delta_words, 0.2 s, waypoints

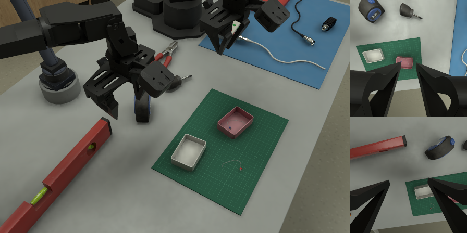R -96 511 470, 3 100 -1, 62 -1 79, 66. L 109 459 593, 1 100 2, 67 -2 74, 26. Camera 660, 0 76 65, 100 0 0

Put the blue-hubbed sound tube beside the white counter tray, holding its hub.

R right 0 tipaway 0 L right 20 down 60 near 30 cw 10 close 11
